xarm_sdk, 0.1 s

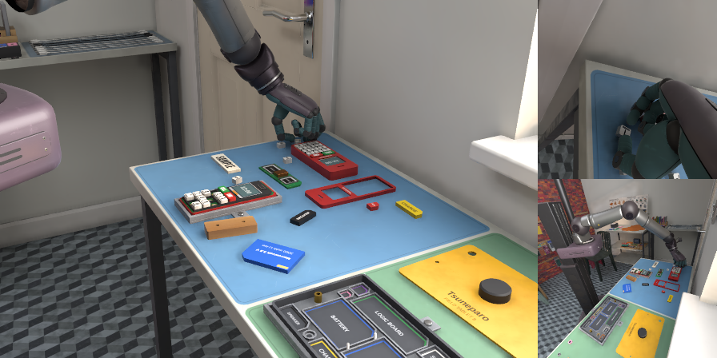R 732 -53 2, 0 0 -100, 51 -86 0, 6, tips 18 32 106, 18 62 108, 7 44 74, -10 40 66, -22 39 59. Base. Camera -260 -647 450, 76 51 -41, 56 -83 0
arm.set_servo_cartesian([732.3, -52.6, 1.9, -179.9, 0.1, 30.8])
arm.set_gripper_position(55)
arm.move_thumb(17.6, 31.9, 106.3)
arm.move_index(17.7, 62.2, 108.2)
arm.move_middle(6.6, 44.0, 74.3)
arm.move_ring(-10.0, 40.2, 65.9)
arm.move_little(-21.6, 39.2, 59.4)
base.move(0.0, 0.0, 0.0)

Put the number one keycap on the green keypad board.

arm.set_servo_cartesian([732.4, -52.7, 1.8, -179.9, 0.1, 30.8])
arm.set_gripper_position(0)
arm.move_thumb(17.6, 36.7, 106.3)
arm.move_index(18.8, 56.4, 108.2)
arm.move_middle(6.6, 44.0, 74.4)
arm.move_ring(-10.0, 40.2, 66.1)
arm.move_little(-21.5, 39.2, 59.5)
base.move(-0.2, -0.1, 0.0)
